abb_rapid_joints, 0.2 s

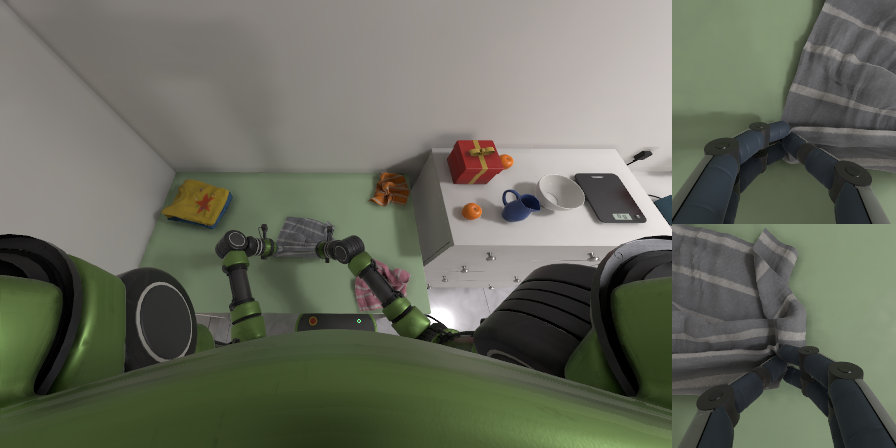R joints -37 -12 101 27 -54 111, 395 31 813, 31 0 -95, -1 -100 0, 0, tips 0 -7 146, 12 4 147, -12 5 147. L joints 22 -16 105 42 -92 62, 397 257 812, 28 1 -96, 0 -100 -1, 0, tips 0 7 145, 12 -4 146, -12 -4 147. Torso joints 699. Base. Head 0 64. Camera 93 1 1683, 43 0 -90, 0 -100 0
T_ROB_R: MoveAbsJ [-36.7,-11.7,101.0,27.1,-54.0,111.2], vmax, fine, tool0;
T_ROB_R: g_MoveTo 0.0;
T_ROB_R: Set_thumb [0.0,-6.8,145.6];
T_ROB_R: Set_index [11.5,4.3,146.8];
T_ROB_R: Set_middle [-11.5,5.0,147.1];
T_ROB_L: MoveAbsJ [22.3,-16.0,105.2,42.0,-92.0,62.0], vmax, fine, tool0;
T_ROB_L: g_MoveTo 0.0;
T_ROB_L: Set_thumb [0.0,6.9,145.4];
T_ROB_L: Set_index [11.5,-3.8,146.3];
T_ROB_L: Set_middle [-11.5,-4.3,146.7];
Set_torso [699.1];
Set_base [0.0,0.0,0.0];
Set_head [0.1,64.2];

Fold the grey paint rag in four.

T_ROB_R: MoveAbsJ [-36.8,-12.0,100.8,27.1,-53.3,110.9], vmax, fine, tool0;
T_ROB_R: Set_thumb [0.0,10.4,137.0];
T_ROB_R: Set_index [11.5,-8.9,140.4];
T_ROB_R: Set_middle [-11.5,-8.4,140.9];
T_ROB_L: MoveAbsJ [22.2,-16.2,105.0,41.7,-91.4,61.6], vmax, fine, tool0;
T_ROB_L: Set_thumb [0.0,-9.2,137.4];
T_ROB_L: Set_index [11.5,7.3,141.2];
T_ROB_L: Set_middle [-11.5,7.4,141.0];
Set_base [0.0,0.1,0.0];
